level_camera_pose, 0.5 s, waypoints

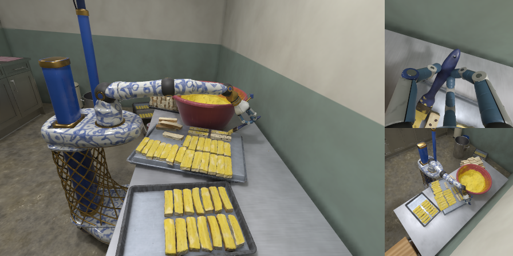R 394 469 1019, 73 69 -3, -15 11 -98, 16, tips 0 -26 147, 7 9 142, -7 9 142. Base. Camera 1489, 3 47 88, 100 -7 0
R599617505573569497485511402016t500500500i500500500m500500500 B500500500

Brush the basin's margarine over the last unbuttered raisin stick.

R599615505573568496485511402001t500536478i500479493m500478493
